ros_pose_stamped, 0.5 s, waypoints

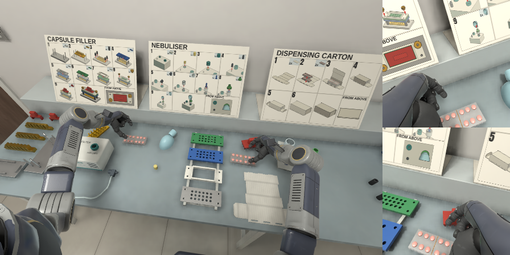R 552 -184 871, 4 49 -87, 100 -8 0, 39, tips 15 10 125, 15 84 125, 6 43 74, -10 40 66, -21 39 60. L 599 363 881, 1 -40 -92, -100 -2 0, 39, tips 15 -10 124, 15 -84 125, 6 -43 74, -10 -40 66, -22 -39 59. Base. Camera 111 11 1511, 65 8 -76, 13 -99 0
right_pose: {position: {x: 0.5523, y: -0.1843, z: 0.8708}, orientation: {x: -0.710, y: -0.657, z: -0.186, w: 0.172}}
right_gripper: {position: 0.0389}
right_thumb: {thumb_x: 0.0153, thumb_y: 0.0096, thumb_z: 0.1246}
right_index: {index_x: 0.0150, index_y: 0.0837, index_z: 0.1252}
right_middle: {middle_x: 0.0060, middle_y: 0.0435, middle_z: 0.0745}
right_ring: {ring_x: -0.0098, ring_y: 0.0403, ring_z: 0.0663}
right_little: {little_x: -0.0215, little_y: 0.0388, little_z: 0.0599}
left_pose: {position: {x: 0.5991, y: 0.3626, z: 0.8807}, orientation: {x: 0.699, y: -0.685, z: 0.146, w: 0.144}}
left_gripper: {position: 0.0387}
left_thumb: {thumb_x: 0.0153, thumb_y: -0.0099, thumb_z: 0.1244}
left_index: {index_x: 0.0150, index_y: -0.0837, index_z: 0.1252}
left_middle: {middle_x: 0.0060, middle_y: -0.0434, middle_z: 0.0745}
left_ring: {ring_x: -0.0099, ring_y: -0.0399, ring_z: 0.0662}
left_little: {little_x: -0.0216, little_y: -0.0387, little_z: 0.0591}
base: {forward: 0.0000, left: 0.0000, turn_left: 0.000}

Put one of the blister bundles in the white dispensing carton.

right_pose: {position: {x: 0.5532, y: -0.1673, z: 0.8136}, orientation: {x: -0.707, y: -0.661, z: -0.185, w: 0.173}}
right_gripper: {position: 0.0395}
right_thumb: {thumb_x: 0.0154, thumb_y: 0.0087, thumb_z: 0.1245}
right_index: {index_x: 0.0154, index_y: 0.0835, index_z: 0.1251}
right_middle: {middle_x: 0.0060, middle_y: 0.0442, middle_z: 0.0740}
right_ring: {ring_x: -0.0100, ring_y: 0.0398, ring_z: 0.0657}
right_little: {little_x: -0.0213, little_y: 0.0396, little_z: 0.0592}
left_pose: {position: {x: 0.6014, y: 0.3490, z: 0.8142}, orientation: {x: 0.693, y: -0.690, z: 0.148, w: 0.148}}
left_gripper: {position: 0.0389}
left_thumb: {thumb_x: 0.0153, thumb_y: -0.0098, thumb_z: 0.1244}
left_index: {index_x: 0.0154, index_y: -0.0839, index_z: 0.1251}
left_middle: {middle_x: 0.0060, middle_y: -0.0441, middle_z: 0.0746}
left_ring: {ring_x: -0.0098, ring_y: -0.0400, ring_z: 0.0669}
left_little: {little_x: -0.0213, little_y: -0.0387, little_z: 0.0591}
